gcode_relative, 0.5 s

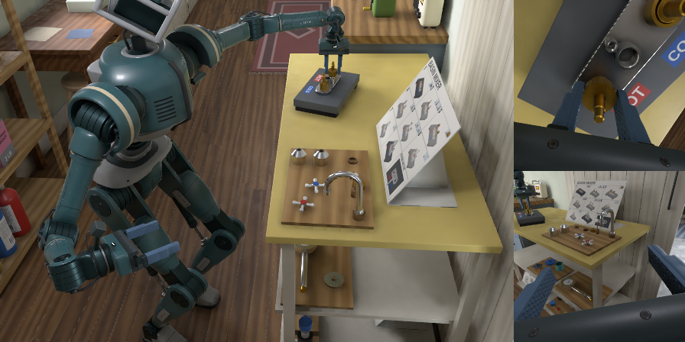R 333 -399 183, 52 85 -7, 84 -50 23, 110. L 353 693 93, 0 0 -100, -93 -37 0, 36. Base. Camera 899 -1010 952, -37 71 -60, 90 44 -5

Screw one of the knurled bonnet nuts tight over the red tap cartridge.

T2 G91 G1 X-0.2 Y-0.1 Z-0.3 A0.0 B0.0 C-55.2 S25.1
